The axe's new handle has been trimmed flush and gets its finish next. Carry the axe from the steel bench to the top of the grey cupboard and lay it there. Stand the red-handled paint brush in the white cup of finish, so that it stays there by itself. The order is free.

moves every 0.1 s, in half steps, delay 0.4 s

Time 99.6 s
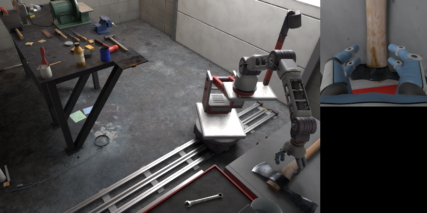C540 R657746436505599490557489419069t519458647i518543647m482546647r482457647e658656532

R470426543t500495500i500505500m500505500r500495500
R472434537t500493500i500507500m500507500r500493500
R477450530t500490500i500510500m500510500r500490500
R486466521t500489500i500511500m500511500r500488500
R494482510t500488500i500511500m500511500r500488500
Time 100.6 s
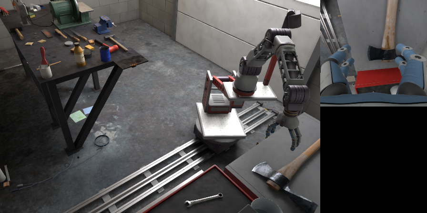C540 R646718452505599490557489419109t519437647i518563647m482567647r482438647e653635550

Rr500499500
R500504500
hold
hold
hold
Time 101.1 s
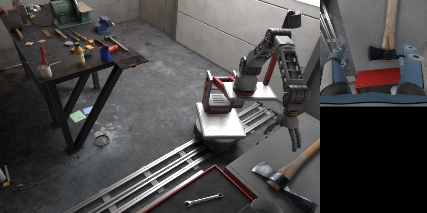C540 R646718452505599490557489418126t519427647i518574647m482574647r482426646e653635550

hold
hold
hold
hold
hold
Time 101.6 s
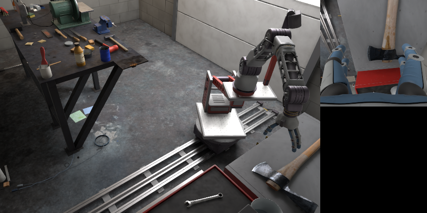C540 R646718452505599490557489418126t519426647i518574647m482574647r482426646e653636550

hold
hold
hold
hold
hold
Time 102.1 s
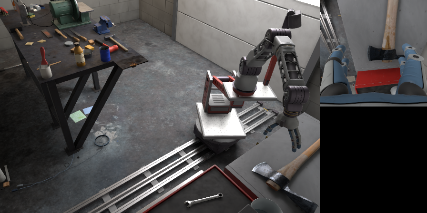C540 R646718452505599490557489418126t519426647i518574647m482574647r482426646e653636550

hold
hold
hold
hold
hold
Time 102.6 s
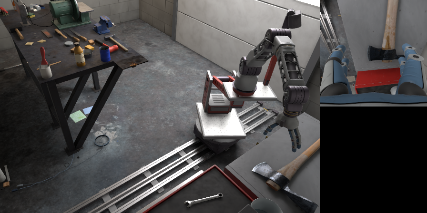C540 R646718452505599490557489418126t519426647i518574647m482574647r482426646e653636550

done
